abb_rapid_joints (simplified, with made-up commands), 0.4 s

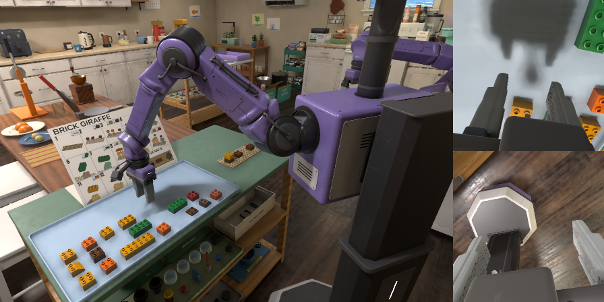R joints 155 70 51 129 79 119 -167, 354 -260 291, 0 0 -100, 0 -100 0, 94. L joints 162 39 -44 106 -11 -41 -85, 322 583 70, 1 -1 -100, -85 -53 0, 45. Torso joints 688. Base. Camera -465 564 618, 84 -29 -46, -34 -94 -2
T_ROB_R: MoveAbsJ [154.9,70.1,51.5,129.0,79.3,119.3,-166.9], v10, fine, tool0;
T_ROB_R: g_MoveTo 94.0;
T_ROB_L: MoveAbsJ [161.9,39.4,-44.1,105.9,-10.9,-40.5,-85.3], v10, fine, tool0;
T_ROB_L: g_MoveTo 44.6;
Set_torso [688.0];
Set_base [0.0,0.0,0.0];

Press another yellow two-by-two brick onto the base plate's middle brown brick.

T_ROB_L: MoveAbsJ [158.5,45.3,-55.6,90.6,5.9,-47.2,-106.7], v300, fine, tool0;
Set_base [0.1,0.0,0.0];
